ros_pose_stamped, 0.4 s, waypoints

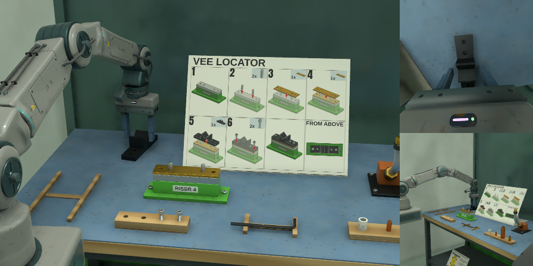R 742 -140 42, 0 -1 -100, 25 97 -1, 62. Base. Camera -792 -426 716, 92 7 -40, 7 -100 -1
pose: {position: {x: 0.7415, y: -0.1405, z: 0.0420}, orientation: {x: -0.126, y: -0.992, z: 0.004, w: 0.001}}
gripper: {position: 0.0625}
base: {forward: 0.0000, left: 0.0000, turn_left: 0.000}

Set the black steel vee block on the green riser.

pose: {position: {x: 0.7415, y: -0.1406, z: 0.0177}, orientation: {x: -0.123, y: -0.992, z: 0.005, w: 0.000}}
base: {forward: 0.0001, left: 0.0000, turn_left: 0.000}
